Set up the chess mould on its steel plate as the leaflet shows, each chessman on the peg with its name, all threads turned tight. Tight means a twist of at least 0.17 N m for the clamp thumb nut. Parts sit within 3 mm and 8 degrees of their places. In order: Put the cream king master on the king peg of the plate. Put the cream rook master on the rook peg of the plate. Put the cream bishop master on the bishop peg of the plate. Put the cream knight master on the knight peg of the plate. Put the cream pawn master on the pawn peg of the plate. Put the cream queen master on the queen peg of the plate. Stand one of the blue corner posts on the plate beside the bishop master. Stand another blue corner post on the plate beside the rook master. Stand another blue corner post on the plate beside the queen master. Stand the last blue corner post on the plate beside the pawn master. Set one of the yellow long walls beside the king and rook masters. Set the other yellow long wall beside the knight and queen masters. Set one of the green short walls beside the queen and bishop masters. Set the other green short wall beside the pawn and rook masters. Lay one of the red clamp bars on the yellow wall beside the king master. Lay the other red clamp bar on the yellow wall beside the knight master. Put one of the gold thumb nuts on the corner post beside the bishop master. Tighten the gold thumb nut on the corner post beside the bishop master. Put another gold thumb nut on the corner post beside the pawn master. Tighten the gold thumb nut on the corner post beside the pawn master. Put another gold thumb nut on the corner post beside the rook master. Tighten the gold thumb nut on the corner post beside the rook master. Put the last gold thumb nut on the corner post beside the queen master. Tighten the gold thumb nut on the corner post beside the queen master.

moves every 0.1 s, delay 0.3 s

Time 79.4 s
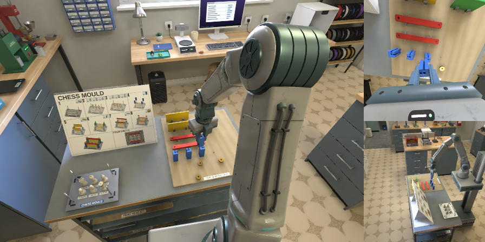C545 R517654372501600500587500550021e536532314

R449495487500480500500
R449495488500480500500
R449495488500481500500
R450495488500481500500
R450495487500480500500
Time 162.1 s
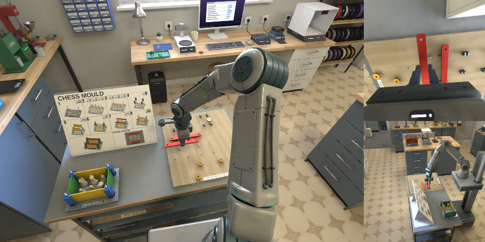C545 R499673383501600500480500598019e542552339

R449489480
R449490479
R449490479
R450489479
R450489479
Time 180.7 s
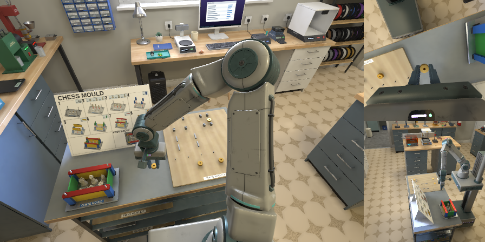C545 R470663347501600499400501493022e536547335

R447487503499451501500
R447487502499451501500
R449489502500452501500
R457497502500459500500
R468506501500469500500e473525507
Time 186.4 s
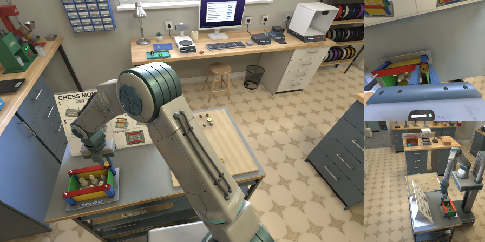C545 R424664349500600499599500511022e486550320

R500500500501551501500
R500500500501551500500
R501500500500551500500
R501500500500551501500
R501500500500551500500
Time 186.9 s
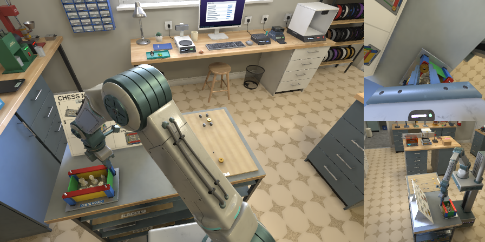C545 R424664349500600500565500424022e479549311

R501500500500551500500
R501500499500551500500
R501500499500548500500e485504480
R500500499500530500500
R500500499500511500500
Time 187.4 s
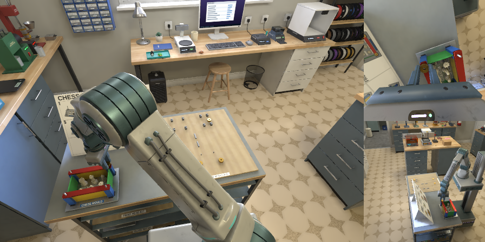C545 R424664349500600500486500401022e475549305

hold
hold
hold
hold
R500500499500500500513
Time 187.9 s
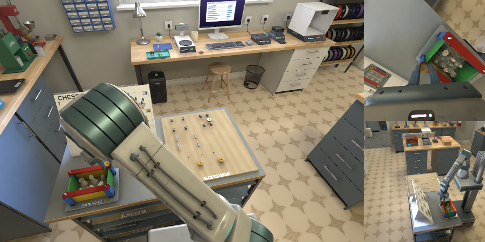C545 R424664349500600500443500418022e471550299

hold
hold
hold
R501499501500487500500e497501497
R500499501500464500500
R500499501500448499500
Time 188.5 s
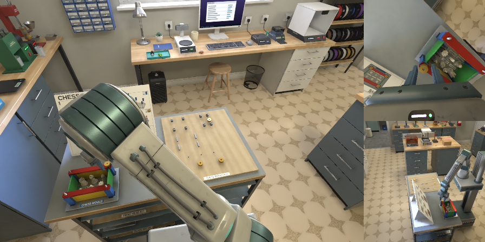C545 R424664349500600500443500418035e471550299

R501499502500443499500
R501500501500442500500
R500500500500442500500
R500500500500442500500
R500500500500442500500
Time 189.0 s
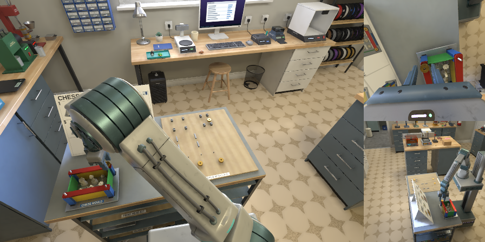C545 R424664349501600500527500404035e475549305

R500500500500442500500
R500500499500443500500
R501500500500443499500
R501500500500442499500
R500500500500442500500
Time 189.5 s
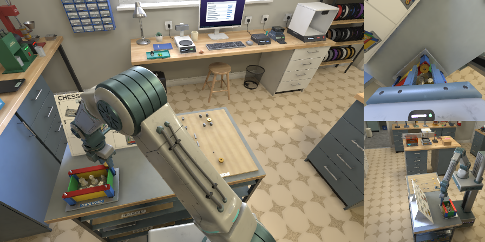C545 R424664349500600500595500468035e479549311

R500500500500443500500
R501500500500443499500
R500500500500442499500
R500499500500442500500
R500499500500442500500
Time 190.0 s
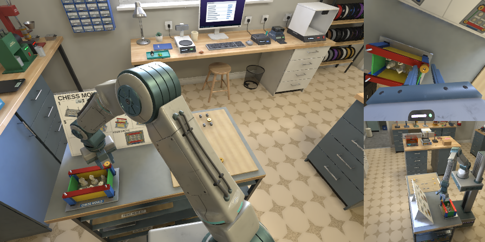C545 R424664349501600500566499575035e486550321

R501500500500442500500
R500500501500443500500
R500500501500443499500e512511519
R500500500500442499500
R500500500500442500500
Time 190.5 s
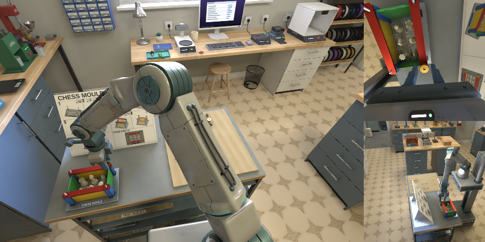C545 R424664349500600500475500597035e492553328

R500500499500443500500
R501501499500443500500
R500500500500442500500
R500500500500442500500
R500500500500442500500
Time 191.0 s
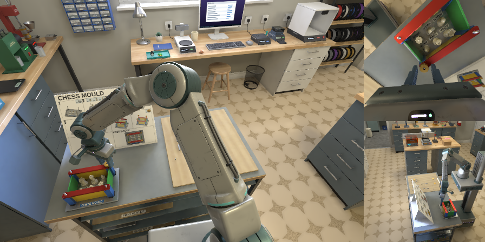C545 R424664350500600500403500524035e497559337

R500500500500442500500e509518516
R500500500500442500500e510523519
R500500500500455500500
R500500500500478500500
hold
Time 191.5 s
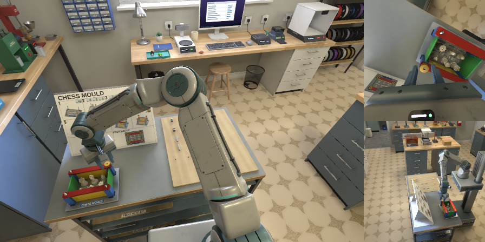C545 R424663350500600500433500426035e503566345

hold
hold
R500500500500501500465
hold
R500500500500500500500
hold
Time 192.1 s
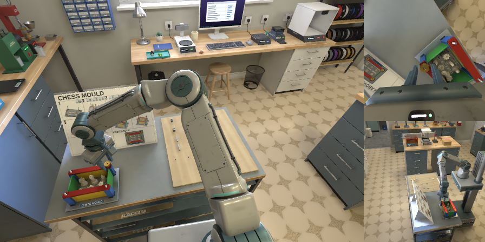C545 R424664350500600500458500409032e505571348

R500500500500513500500
R500501500500536500500
R500501500500552500500e494488490
R500501500500557500500
R500501500500557500500
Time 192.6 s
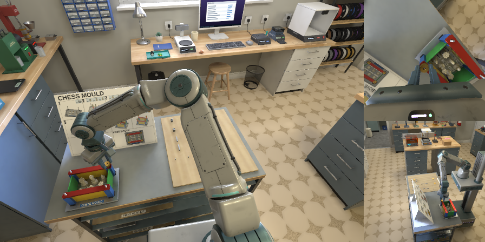C545 R423664350500600500445500416022e504570348

R500501500500558500500
R500501500500558500500
R500501500500558500500
R500501500500558500500e491489486
R500501500500558500500
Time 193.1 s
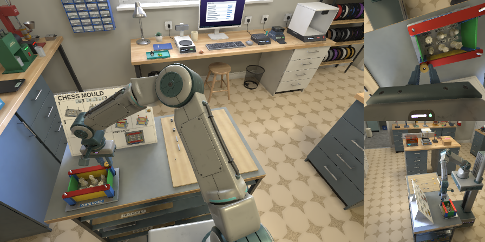C545 R424664350500600500400500507022e500562341

R500501500500558500500
R500501500501558500500
R500501500501557500500
R500501500500557500500
R500501500500558500500
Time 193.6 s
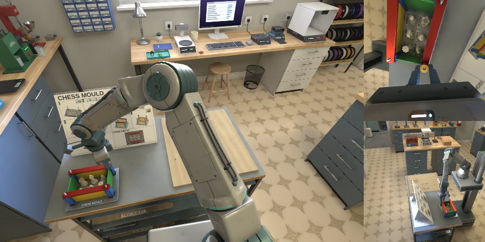C545 R424664350500600500459500591022e495556333

R499501500500558500500e489494486
R499501500500558500500
R499501500500558500500
R500501500500558500500
R500501501500557500500
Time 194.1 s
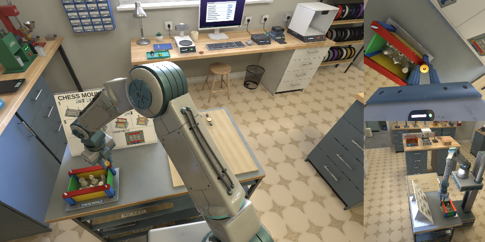C545 R424664349500600500569500573022e487551323

R500501501500557500500
R500501501501558500500
R500501501501558500500
R500501501500558501500
R500501501500558501500
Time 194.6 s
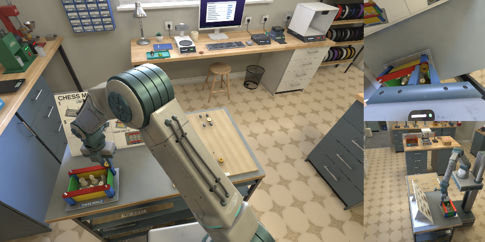C545 R424664349501600500597499474022e481549314

R500501501501558500500e490501486
R500501501501557500500
R500501501500557501500
R500501501500558501500
R500501501500558500500
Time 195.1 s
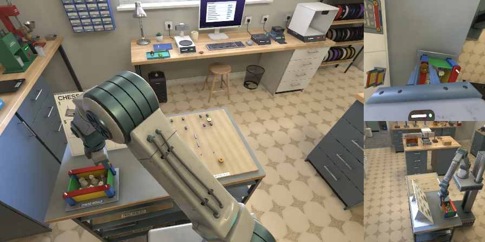C545 R424664349501600500523499403022e475549306

R500501501500545500500e484505480
R500500501500522500500
hold
hold
R500500501501499500513
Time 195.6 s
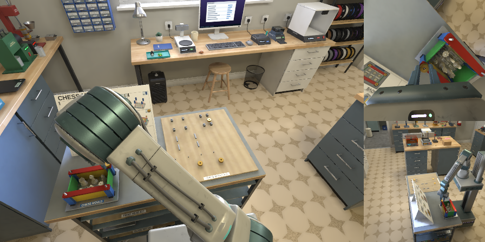C545 R424664349500600500444500417022e470550298

hold
hold
hold
R500500499500496500500
R500500499500476499500
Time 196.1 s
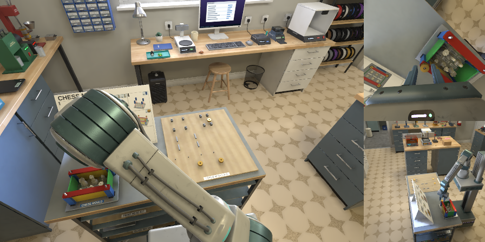C545 R424664350500600500443500418035e469551297

R500500500500454499500
R501500500500444500500
R501500500500443500500
R500500500500442499500
R500500500500442499500
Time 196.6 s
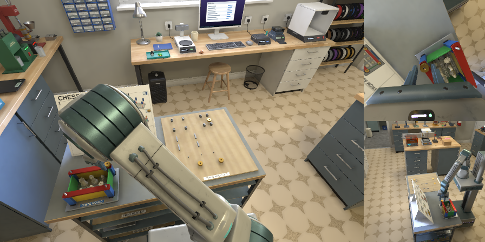C545 R424665349500600500485501401035e470550299

R500501500500442500500
R501500500500442500500
R501500500500442499500
R500500499500443499500
R500500500499443500500
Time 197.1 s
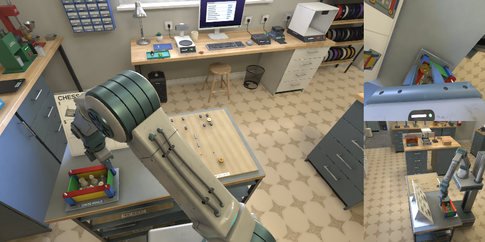C545 R424665349500600501580500440035e477549308

R501500500499442500500
R501500500500442500500
R500500500500442499500
R500500500500442499500e513506519
R500500500500443500500
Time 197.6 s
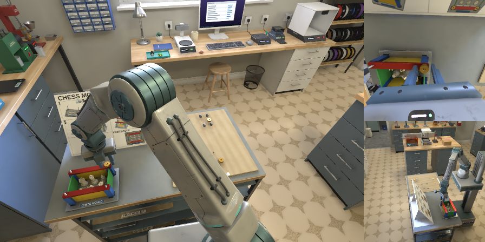C545 R424665349500600500591500542035e483549316

R501500500500443500500
R501500500500442500500
R500500501500442500500
R500500501500442500500
R500500500500443500500
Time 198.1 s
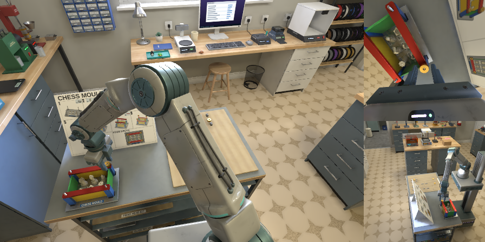C545 R424664349500600500506500600035e489552326

R500499500500443500500
R500500500500442499500
R500500500500442500500
R500500499500442500500
R500500499500442500500e511515517
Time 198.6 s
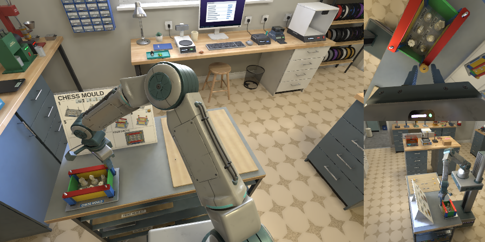C545 R424664350500600500415500553035e496557334

R500500500500442500500
R500500501500442500500
R500500500500443500500
R500500499500447500500
R500500500500466500500
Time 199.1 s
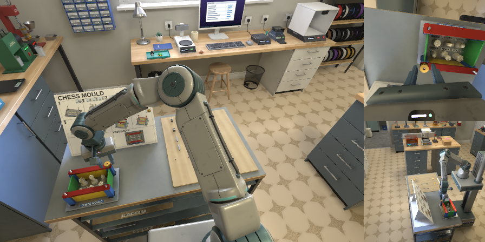C545 R424664350500600500413500450035e501564343

R500500499500487500500
hold
R500500500
R500500501500501500465
hold
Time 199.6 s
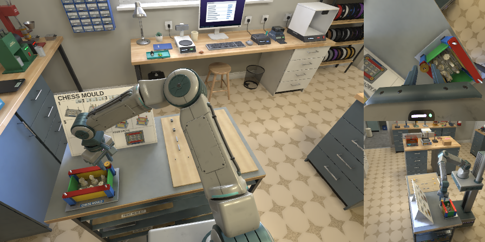C545 R423664350500600500459500409035e504569347

hold
hold
R500500500500504500500
R501500500500524500500
R501500500500545500500e495490492
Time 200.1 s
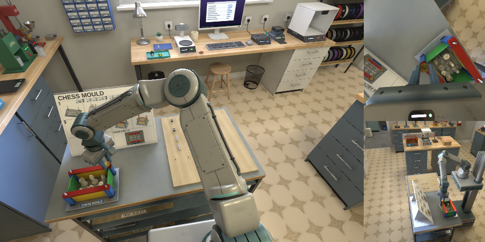C545 R423664350500600500459500409022e504569347

R501500499500556500500
R501500499500558500500
R501500499500558500500
R501500499500558500500
R500500499500558500500
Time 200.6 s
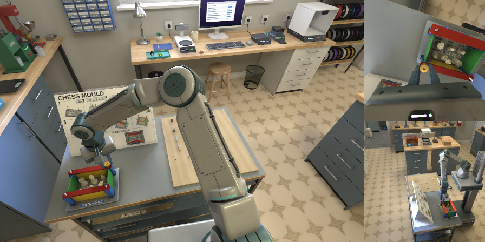C545 R423664350500600500411500454022e501565344

R500500499500558500500
R500500500500558500500
R500500500500557501500e491491486
R499500500501557501500
R499500500501558500500
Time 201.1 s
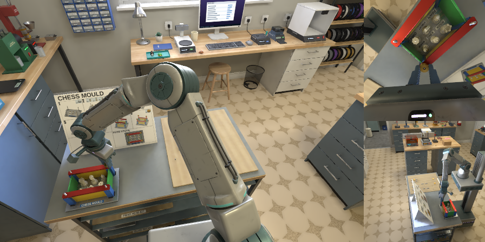C545 R424664350501600500418501557022e496558335

R499500500500558500500
R499500500500558501500
R499500500500558501500
R499501500500558500500
R499501501500558500500
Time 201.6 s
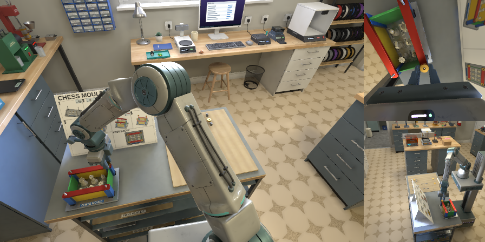C545 R424664349501600500510500599022e490553327

R499501501501558500500
R499501501501558500500
R499501501500558500500
R499501501500558501500
R499500501501558501500e490499487
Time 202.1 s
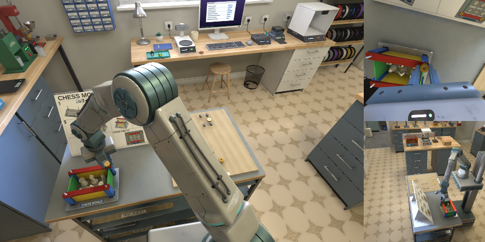C545 R424664349501600500596499527022e482549316

R500500501501557500500
R500500501500557501500
R500500501500558501500
R500500501500558500500
R500500501501558500500
